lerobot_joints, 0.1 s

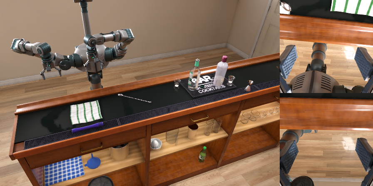R joints 4 124 27 115 -46 98 -144, 308 -340 229, 0 1 -100, 0 -100 -1, 96. L joints 137 6 -98 78 136 -98 72, 383 -54 266, 0 1 -100, 0 -100 -1, 96. Torso joints 420. Base. Camera 1689 -271 1045, -73 31 -61, 40 92 0
{"right_j1.pos": 3.9, "right_j2.pos": 124.2, "right_j3.pos": 27.0, "right_j4.pos": 115.5, "right_j5.pos": -45.6, "right_j6.pos": 97.8, "right_j7.pos": -143.5, "right_grip.pos": 100, "left_j1.pos": 137.2, "left_j2.pos": 5.5, "left_j3.pos": -97.6, "left_j4.pos": 78.2, "left_j5.pos": 135.7, "left_j6.pos": -97.5, "left_j7.pos": 72.5, "left_grip.pos": 100, "t1.pos": 420.2, "forward.pos": 0.0, "left.pos": 0.0, "turn_left.pos": 0.0}

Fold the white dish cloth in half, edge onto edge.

{"right_j1.pos": 3.3, "right_j2.pos": 127.0, "right_j3.pos": 28.8, "right_j4.pos": 116.4, "right_j5.pos": -43.5, "right_j6.pos": 96.5, "right_j7.pos": -141.7, "right_grip.pos": 100, "left_j1.pos": 137.7, "left_j2.pos": 9.2, "left_j3.pos": -97.4, "left_j4.pos": 82.0, "left_j5.pos": 135.7, "left_j6.pos": -96.8, "left_j7.pos": 72.7, "left_grip.pos": 100, "t1.pos": 420.3, "forward.pos": 7.4, "left.pos": -20.5, "turn_left.pos": 0.0}
